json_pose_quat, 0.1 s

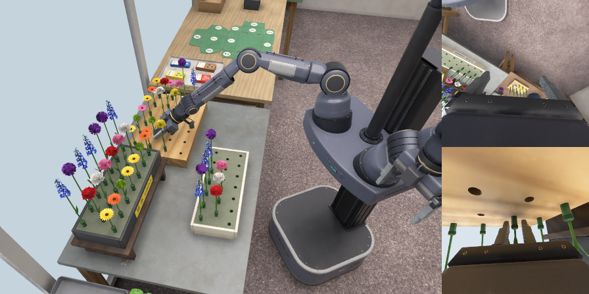R 750 -458 823, 73 -13 -67, 18 98 0, 26. L 301 369 1235, 19 0 -98, 0 100 0, 110. Base. Camera 865 609 1914, -25 -61 -75, -93 37 1
{"right": {"position": [0.750, -0.458, 0.823], "rotation": [0.403, 0.085, 0.910, -0.036], "gripper": 0.026}, "left": {"position": [0.301, 0.369, 1.235], "rotation": [0.094, 0.000, 0.996, 0.000], "gripper": 0.110}, "base": [0.000, 0.000, 0.000]}

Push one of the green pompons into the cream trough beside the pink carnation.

{"right": {"position": [0.755, -0.460, 0.818], "rotation": [0.404, 0.085, 0.910, -0.037], "gripper": 0.016}}
